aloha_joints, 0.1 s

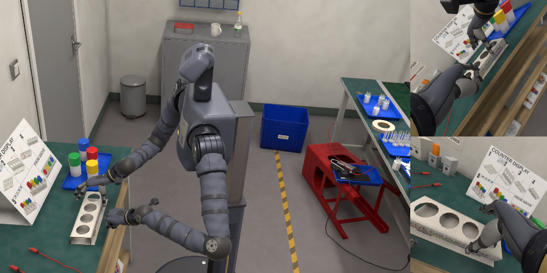R joints 19 16 -56 109 -21 -78 75, 498 -20 75, 30 14 -94, 94 -23 26, 96, tips 15 -12 123, 21 100 126, 4 106 125, -12 106 122, -28 104 103. L joints -1 53 -36 124 33 -35 8, 401 145 63, 20 -18 -96, -70 66 -26, 0, tips 33 -78 95, 29 -109 122, 5 -40 64, -10 -38 59, -22 -37 54. Torso joints 824. Base. Camera 428 1483 1342, -22 -82 -53, -97 22 7
[-0.011, 0.919, -0.626, 2.171, 0.571, -0.615, 0.147, 0.00, 0.033, -0.078, 0.095, 0.029, -0.109, 0.122, 0.005, -0.040, 0.064, -0.010, -0.038, 0.059, -0.022, -0.037, 0.054, 0.323, 0.275, -0.969, 1.905, -0.375, -1.369, 1.310, 1.00, 0.015, -0.012, 0.123, 0.021, 0.100, 0.126, 0.004, 0.106, 0.125, -0.012, 0.106, 0.122, -0.028, 0.104, 0.103, 0.824, 0.000, 0.000, 0.000]

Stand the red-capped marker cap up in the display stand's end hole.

[-0.014, 0.947, -0.613, 2.195, 0.590, -0.620, 0.157, 0.00, 0.033, -0.078, 0.095, 0.029, -0.110, 0.121, 0.005, -0.040, 0.065, -0.010, -0.038, 0.059, -0.022, -0.037, 0.055, 0.339, 0.278, -0.976, 1.921, -0.362, -1.393, 1.308, 1.00, 0.015, -0.011, 0.123, 0.021, 0.105, 0.124, 0.004, 0.106, 0.125, -0.012, 0.106, 0.122, -0.028, 0.104, 0.102, 0.824, 0.000, 0.000, 0.000]
